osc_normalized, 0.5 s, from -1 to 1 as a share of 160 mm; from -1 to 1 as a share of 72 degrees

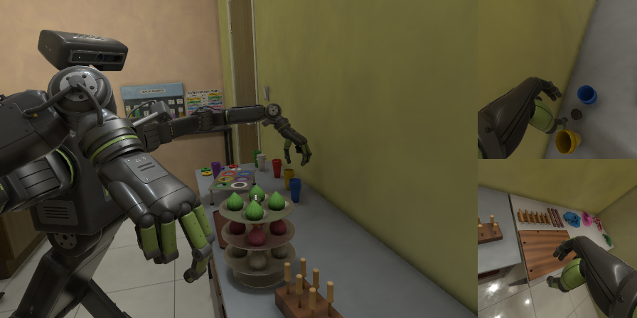R 421 -362 272, 0 1 -100, 94 -34 0, 43, tips 15 17 125, 24 76 125, 6 76 125, -10 40 66, -22 39 59. L 523 531 147, -1 -1 -100, -94 35 0, 46, tips 15 -16 124, 24 -78 125, 7 -78 126, -10 -41 66, -22 -39 60. Base. Camera 582 -655 479, -23 94 -25, 97 23 -7

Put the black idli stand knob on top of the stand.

[0.001, 0.002, 0.000, 0.000, 0.000, 0.000, 0.09, 0.000, 0.000, 0.000, 0.000, 0.000, 0.000, 0.000, 0.000, 0.000, 0.000, 0.000, 0.000, 0.000, 0.000, 0.000, 0.000, 0.031, -0.438, 0.000, -0.003, 0.004, 0.03, 0.000, 0.000, 0.000, 0.000, 0.000, 0.000, 0.000, 0.000, 0.000, 0.000, 0.000, 0.000, 0.000, 0.000, 0.000, 0.000, 0.000, 0.000]
